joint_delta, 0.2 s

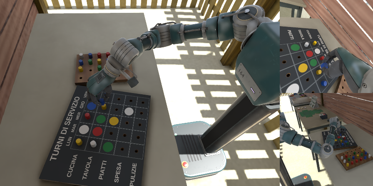R joints 56 31 -48 99 42 -82 31, 613 -63 124, 0 0 -100, 96 30 0, 13, tips 15 33 124, 24 60 126, 7 60 125, -10 43 56, -22 42 51. Torso joints 658. Base. Camera 574 315 715, -16 -55 -82, -98 18 7

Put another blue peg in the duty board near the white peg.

R501444472496477497508487t501509498i499495498m499496498r500499500l501499500
